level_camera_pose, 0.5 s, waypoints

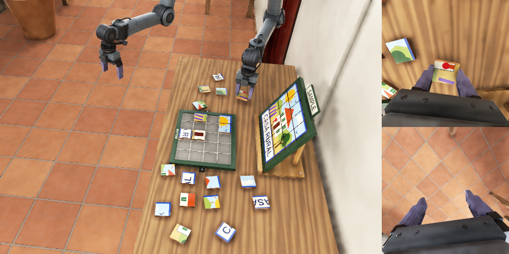R -355 928 1304, 0 100 0, 81 0 -58, 94. L 292 982 1227, 0 100 0, 92 0 -40, 54. Base. Camera 1873, 2 71 71, 100 -3 0
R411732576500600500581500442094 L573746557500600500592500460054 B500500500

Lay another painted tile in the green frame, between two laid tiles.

L557743542500600500532500405044
